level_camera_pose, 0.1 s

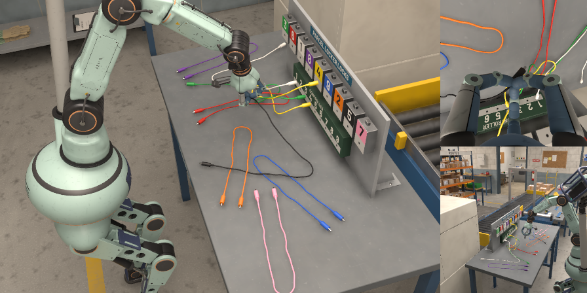R 31 1120 1370, 14 96 24, 35 -28 90, 1, tips 0 -9 133, 5 3 129, -8 6 133. Base. Camera 2088, -4 70 72, 100 6 0
R508780592514596524535472590001t500500500i500500500m500500500 B500500500

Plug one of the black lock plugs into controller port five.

R512781595527592528558461572000t500512492i490494491m515490487
